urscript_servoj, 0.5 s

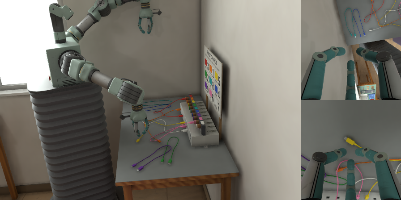R joints 69 60 -106 125 82 -80 47, 342 -278 56, 2 2 -100, 65 76 3, 23, tips 0 -20 146, 17 10 146, -17 10 146. L joints 129 11 -132 44 -84 122 -110, 599 176 528, 0 0 -100, 0 -100 0, 30, tips 0 23 147, 20 -11 147, -20 -11 147. Torso joints 444. Camera -118 -1737 902, 32 86 -39, 93 -37 -7
servoj([1.1971, 1.0428, -1.8487, 2.1834, 1.4225, -1.3994, 0.8142]) # right
rq_move(213) # right
set_thumb([0.000, -0.020, 0.146]) # right
set_index([0.017, 0.010, 0.146]) # right
set_middle([-0.017, 0.010, 0.146]) # right
servoj([2.2504, 0.1848, -2.2967, 0.7598, -1.4662, 2.1331, -1.9199]) # left
rq_move(202) # left
set_thumb([0.000, 0.023, 0.147]) # left
set_index([0.020, -0.011, 0.147]) # left
set_middle([-0.020, -0.011, 0.147]) # left
set_torso([0.444])

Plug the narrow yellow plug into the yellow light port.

servoj([1.1739, 1.0451, -1.8472, 2.1744, 1.3914, -1.3758, 0.8117]) # right
servoj([2.2508, 0.1846, -2.2965, 0.7608, -1.4662, 2.1328, -1.9185]) # left
rq_move(200) # left
set_index([0.020, -0.012, 0.147]) # left
set_middle([-0.020, -0.012, 0.147]) # left
